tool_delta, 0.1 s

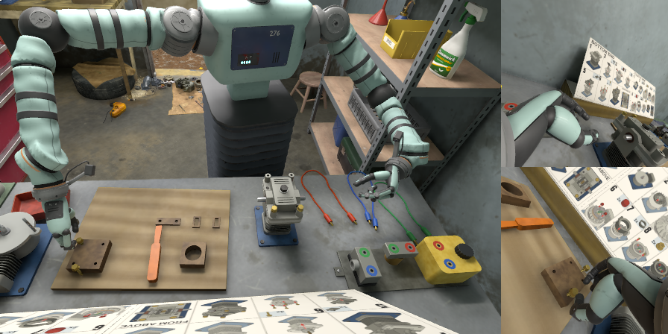R -382 612 329, 0 100 0, 26 0 -96, 11, tips 14 23 91, 15 56 92, 5 36 62. L 312 521 439, -96 26 -8, -9 0 100, 12, tips 13 -22 104, 13 -56 105, 5 -37 62. Base. Camera 678, 4 72 69, 100 -6 0

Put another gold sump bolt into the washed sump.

R502500500500500500501t500500500i500500500m500500500 L500500500500500500501t500500500i500500500m500500500 B500500500
